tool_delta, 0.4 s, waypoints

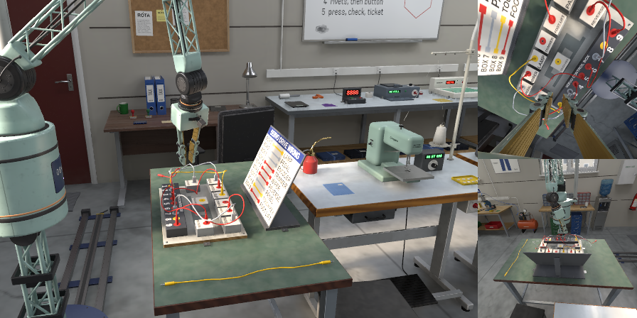R -210 534 1520, -12 95 29, -82 7 -56, 27. Base. Camera 1556, 0 34 94, 100 0 0

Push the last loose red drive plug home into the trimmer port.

R438494514510516549500 B500500500
